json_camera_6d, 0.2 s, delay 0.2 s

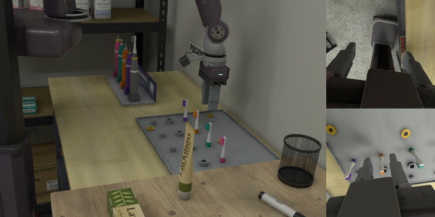R 140 -16 1189, -5 92 40, 30 39 -87, 35. L -549 -370 1376, -5 92 39, 100 6 -3, 94. Base. Camera 549, 5 -92 -39
{"right": {"position": [0.140, -0.016, 1.189], "rotation": [0.953, -0.076, 0.295, 0.300, 0.394, -0.869], "gripper": 0.035}, "left": {"position": [-0.549, -0.370, 1.376], "rotation": [0.048, -0.386, 0.921, 0.998, 0.063, -0.025], "gripper": 0.094}, "base": [0.000, 0.000, 0.000]}

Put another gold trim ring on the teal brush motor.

{"right": {"position": [0.177, 0.047, 1.151], "rotation": [0.950, -0.087, 0.299, 0.309, 0.388, -0.868], "gripper": 0.035}, "left": {"position": [-0.549, -0.370, 1.376], "rotation": [0.048, -0.387, 0.921, 0.998, 0.064, -0.025], "gripper": 0.094}, "base": [0.000, 0.000, 0.000]}
